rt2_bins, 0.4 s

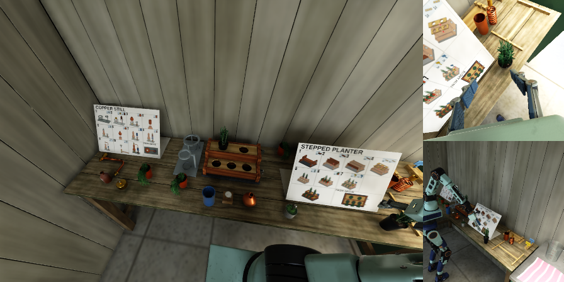R 304 -509 172, 39 -32 -86, -63 -78 0, 90. Base. Camera 1 147 759, 70 11 -71, 15 -99 0

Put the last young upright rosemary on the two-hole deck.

0 118 95 113 128 128 123 88 128 128 128
